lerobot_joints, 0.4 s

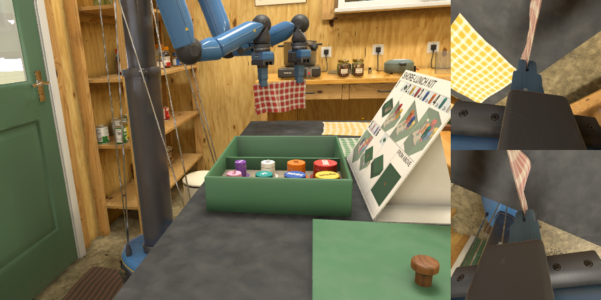R joints -45 10 101 0 -111 5, 368 76 201, 1 1 -100, 65 -76 0, 2. L joints -3 12 99 0 -111 -136, 498 192 200, -1 -1 -100, -65 76 0, 2. Torso joints 831. Base. Camera 650 -1425 357, -28 92 -27, 96 28 -5
{"right_j1.pos": -45.4, "right_j2.pos": 9.7, "right_j3.pos": 101.4, "right_j4.pos": 0.0, "right_j5.pos": -110.6, "right_j6.pos": 4.9, "right_grip.pos": 2, "left_j1.pos": -3.1, "left_j2.pos": 11.7, "left_j3.pos": 98.6, "left_j4.pos": 0.5, "left_j5.pos": -110.9, "left_j6.pos": -136.3, "left_grip.pos": 2, "t1.pos": 831.3, "forward.pos": 0.0, "left.pos": 0.0, "turn_left.pos": 0.0}

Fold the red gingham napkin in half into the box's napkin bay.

{"right_j1.pos": -44.6, "right_j2.pos": 9.5, "right_j3.pos": 101.4, "right_j4.pos": 0.3, "right_j5.pos": -110.6, "right_j6.pos": 4.3, "right_grip.pos": 3, "left_j1.pos": -3.7, "left_j2.pos": 12.3, "left_j3.pos": 97.6, "left_j4.pos": 0.0, "left_j5.pos": -110.5, "left_j6.pos": -135.8, "left_grip.pos": 4, "t1.pos": 831.3, "forward.pos": 8.6, "left.pos": -11.4, "turn_left.pos": -2.3}
